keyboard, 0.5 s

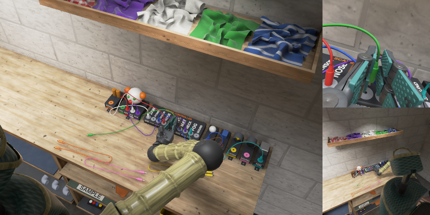R 67 1305 1053, 43 0 90, 90 0 -43, 11. Camera 2249, 0 75 66, 100 0 0

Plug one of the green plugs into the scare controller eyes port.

> f18 w2 x11
